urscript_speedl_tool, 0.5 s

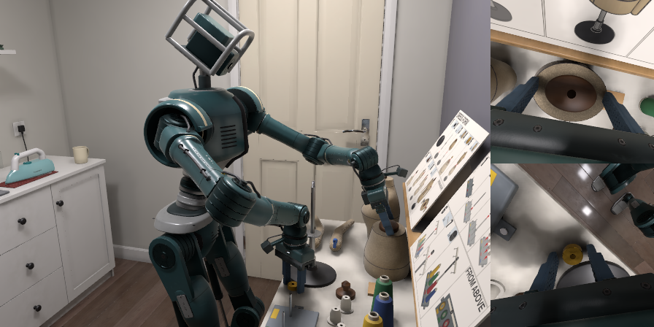R 120 624 1022, -1 100 1, -59 -1 81, 46. L 413 492 1125, 36 92 -12, -31 1 -95, 102. Base. Camera 1437, -1 26 97, 100 2 0

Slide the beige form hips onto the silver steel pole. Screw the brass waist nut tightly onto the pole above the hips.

speedl(in_tool([0.000, 0.000, 0.001, 0.00, -0.02, 0.00]), a=5) # right
rq_move(210) # right
speedl(in_tool([0.000, 0.002, -0.001, 0.00, 0.00, 0.00]), a=5) # left
rq_move(97) # left
set_base([0.000, 0.000, 0.000])
